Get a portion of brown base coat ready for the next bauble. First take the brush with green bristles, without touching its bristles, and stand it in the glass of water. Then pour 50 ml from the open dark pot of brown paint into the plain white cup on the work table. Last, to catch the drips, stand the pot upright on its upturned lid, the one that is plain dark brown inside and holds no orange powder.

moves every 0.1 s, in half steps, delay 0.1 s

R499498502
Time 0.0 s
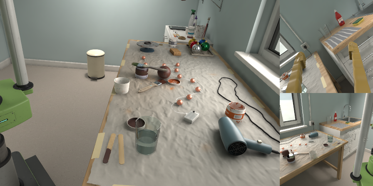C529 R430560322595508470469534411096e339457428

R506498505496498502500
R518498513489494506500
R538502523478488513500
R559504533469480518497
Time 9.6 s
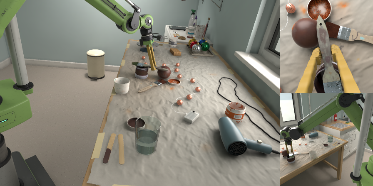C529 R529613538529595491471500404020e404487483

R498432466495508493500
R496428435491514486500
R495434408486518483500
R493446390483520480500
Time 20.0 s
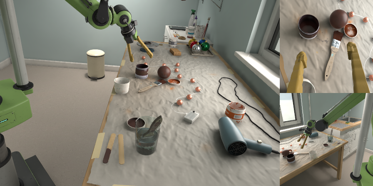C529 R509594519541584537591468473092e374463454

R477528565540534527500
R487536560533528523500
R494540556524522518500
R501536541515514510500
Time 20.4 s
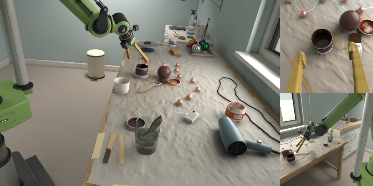C529 R505601532537579550584494446095e379466458

R505526525506506505500
R504512511
R500504506
hold
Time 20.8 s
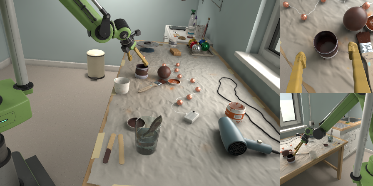C529 R506606537536578551582500442095e385469462

hold
R502508507
R507520514
R511536523
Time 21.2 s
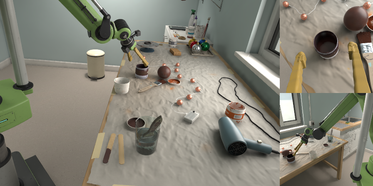C529 R506607537536578552582500443095e386469462

R515546532
R517552536
R518550534
R518540529
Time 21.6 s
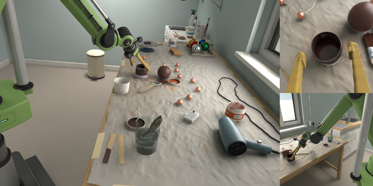C529 R510617544536578552582500443095e394475468

R514534523
R508522515
R504514511
hold
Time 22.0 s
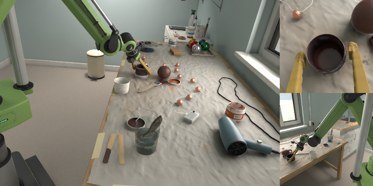C529 R513624548536578552582500443095e401480473

R500500503
R499498502500500500481
hold
hold
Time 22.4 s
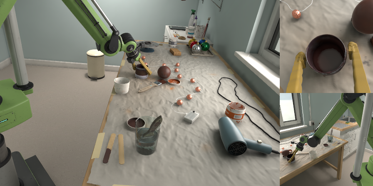C529 R513624548536578552582500443095e402481473

hold
hold
hold
hold
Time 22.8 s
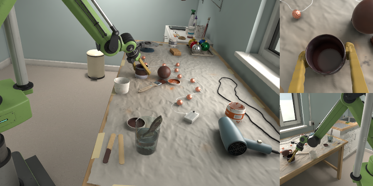C529 R513624548536578552582500443082e402481473

hold
hold
hold
R499490502
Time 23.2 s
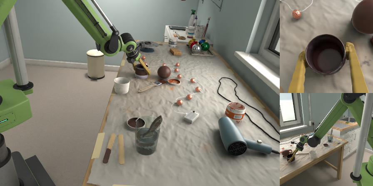C529 R513624548536578552582500443082e402481473

R499478502
R499462502
R499446502
R495430496501498498500
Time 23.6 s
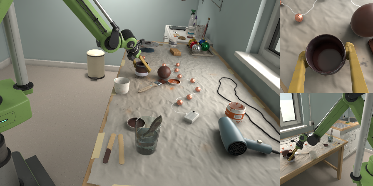C529 R513619548536578551582500443082e399479472

R491420486501494498500
R481426464501486498500
R472442444500478500500
R464466426500470500500
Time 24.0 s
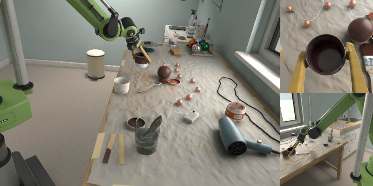C529 R510604543532578554586500449082e390472465

R457488415500466500500
R456500411500466500500
R456504411500466500500
R456506411499464502500
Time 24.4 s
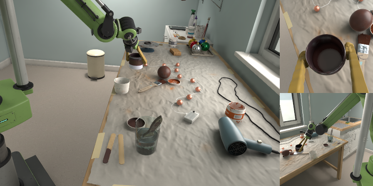C529 R501601525519577561596500471082e385468456

R456506408496466502500
R457504412489470501500
R461504420480474501500
R469502433472482502500
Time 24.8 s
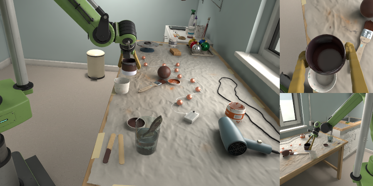C529 R492602505504580560600499494082e383466449

R478500443467490501500
R483498456467494501500
R485500463467498501500
R489500467469500499500
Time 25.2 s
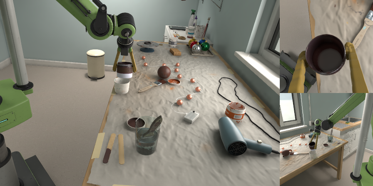C529 R488602494499591541600500501082e377464447

R488496471470500498500
R491496476473500500500
R492498479479500500500
R493498486484500500500
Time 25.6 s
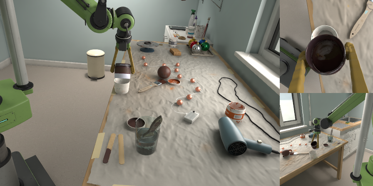C529 R486602487499598522600500501082e373462448

R495498490490500499500
R497498497494500500500
hold
hold
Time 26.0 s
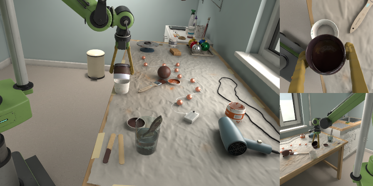C529 R485602485499599516600500501082e372462448

hold
hold
hold
hold
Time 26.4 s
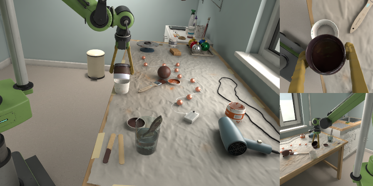C529 R485602485499599516600500501082e372462448

hold
hold
hold
hold
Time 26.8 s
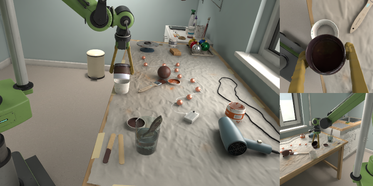C529 R485602485499599516600500501082e372462448

hold
hold
hold
hold
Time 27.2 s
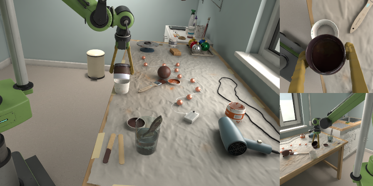C529 R485602485499599516600500501082e372462448

hold
hold
hold
hold
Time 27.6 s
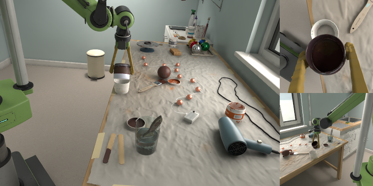C529 R485602485499599516600500501082e372462448

hold
hold
hold
hold
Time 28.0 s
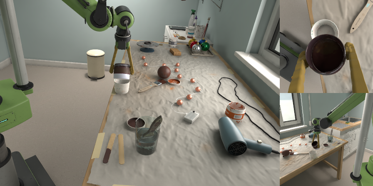C529 R485602485499599516600500501082e372462448

hold
hold
hold
hold
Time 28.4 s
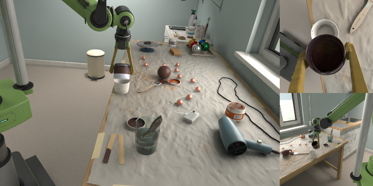C529 R485602485499599516600500501082e372462448

hold
hold
hold
hold
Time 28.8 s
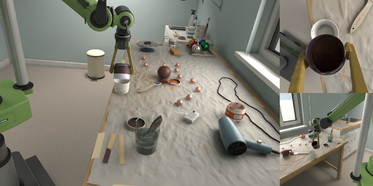C529 R485602485499599516600500501082e372462448

R500500500493500499500
R498500499484500500500
R498502499476500500500
R498506499469500499500
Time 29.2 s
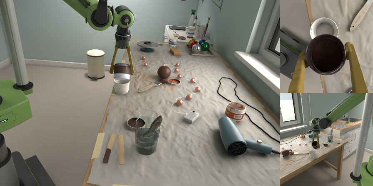C529 R485602485499600509600500501082e373462449

R500512500467500498500
R498516499467500498500
R498514499472500499500
R499512502479500500500
